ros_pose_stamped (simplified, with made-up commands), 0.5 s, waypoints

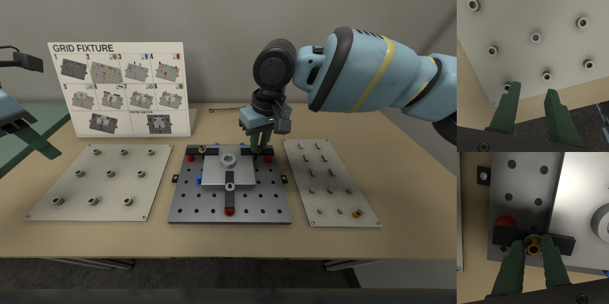R 514 -86 75, -1 0 -100, -38 93 0, 20. L 425 365 159, 0 0 -100, -51 -86 0, 29. Base. Head 0 48. Camera 215 0 382, 67 0 -74, 0 -100 0
right_pose: {position: {x: 0.5141, y: -0.0857, z: 0.0749}, orientation: {x: 0.191, y: -0.982, z: 0.000, w: 0.005}}
right_gripper: {position: 0.0201}
left_pose: {position: {x: 0.4253, y: 0.3652, z: 0.1592}, orientation: {x: 0.965, y: -0.262, z: 0.001, w: 0.002}}
left_gripper: {position: 0.0288}
base: {forward: 0.0000, left: 0.0000, turn_left: 0.000}
head: {pan: -0.002, tilt: 0.838}

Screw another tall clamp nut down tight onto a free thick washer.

right_pose: {position: {x: 0.5135, y: -0.0859, z: 0.0746}, orientation: {x: 0.188, y: -0.982, z: 0.000, w: 0.005}}
right_gripper: {position: 0.0000}
left_pose: {position: {x: 0.4258, y: 0.3645, z: 0.1590}, orientation: {x: 0.965, y: -0.262, z: 0.000, w: 0.003}}
base: {forward: 0.0000, left: -0.0001, turn_left: 0.000}
head: {pan: -0.005, tilt: 0.837}
